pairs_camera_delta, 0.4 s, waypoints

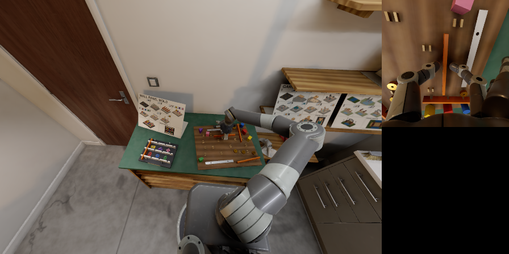R 267 63 1070, -1 53 85, -7 -85 53, 21, tips 0 -24 176, 30 124 157, 0 20 178, -30 124 157. Base. Camera 1791, 0 -61 -79

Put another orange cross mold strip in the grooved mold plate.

position x=+0 y=+4 z=+5 rotation rx=+0.1 ry=+0.0 rz=+0.0 grip=-14 thumb thumb_x=+0 thumb_y=+8 thumb_z=+0 index index_x=+0 index_y=+0 index_z=+0 middle middle_x=+0 middle_y=-8 middle_z=+0 ring ring_x=+0 ring_y=+0 ring_z=+0 | base forward=+0 left=+0 turn_left=+0.0
